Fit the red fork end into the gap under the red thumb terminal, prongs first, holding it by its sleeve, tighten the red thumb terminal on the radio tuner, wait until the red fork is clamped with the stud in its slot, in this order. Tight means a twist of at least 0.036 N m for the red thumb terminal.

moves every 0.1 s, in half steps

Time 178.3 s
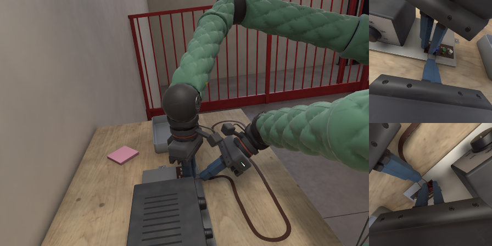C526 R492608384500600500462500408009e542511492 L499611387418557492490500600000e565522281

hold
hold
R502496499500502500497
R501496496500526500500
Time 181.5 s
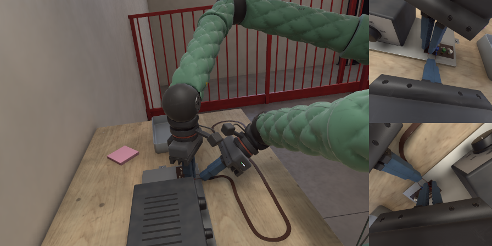C526 R492608384500600500462500407009e542511492 L499611387418557492490500600000e565522281

R501496496500526500500
R500496494500570500497
R498496493500600500500e494490476
R498496493500608500500e492502481
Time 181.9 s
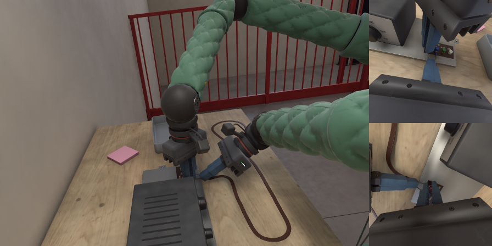C526 R491608383501600500420500440008e543507490 L499611387418557492490500600000e565522281

R497496495500610500500e491510485
R497496497500608500500e490516489
R497496497502606501500e490518491
R496496499502608501500e490516491
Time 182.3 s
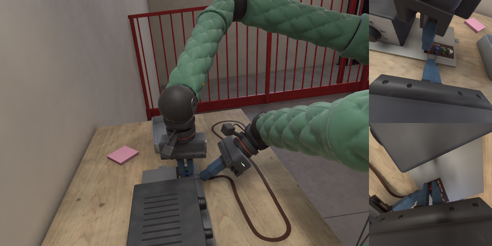C526 R490608383500600500402500519009e542508489 L499611387418557492490500600000e565522281

R498496499500608500500e492512492
R498496501500608500500e492512492
R499496502500600500504e492512492
R502496501500560500500
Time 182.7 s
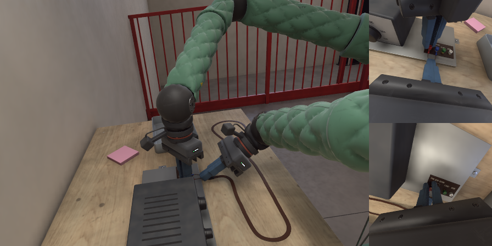C526 R488608383500600499441501581009e542508489 L499611388418557492490500600000e565522281

R502496499502522501500
hold
R502498499500492500500
R505498497500454500500e490530499
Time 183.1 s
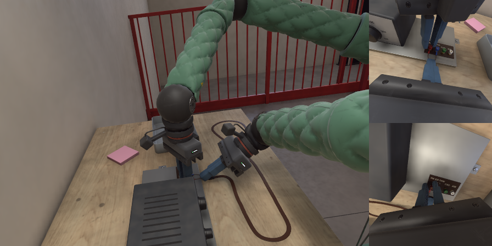C526 R489608383500600500443500582013e542507489 L499611387418557492490500600000e565522281

R505498495500414500500
R507498496500396500500
R507496496498392499500
R509496498500392500500e493512494
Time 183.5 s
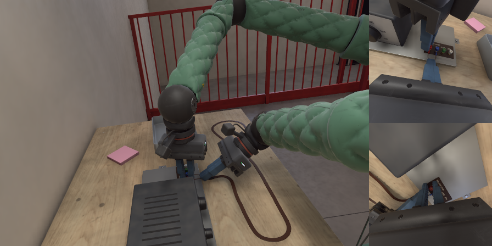C526 R490608383500600500401501513013e542511491 L499611387418557492490500600000e565522281

R508496500499390502500e494506492
R509496498499392502500e493510494
R510498501500390500500e493516496
R508498502500390500500e495514497
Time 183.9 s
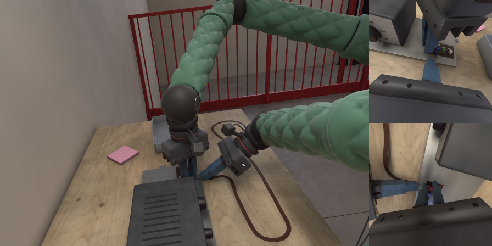C526 R491608383500600500417500444013e542511491 L499611387418557492490500600000e565522281

R505496503500394500500e495512497
R505496503500418500500
R504496501500458500500
hold
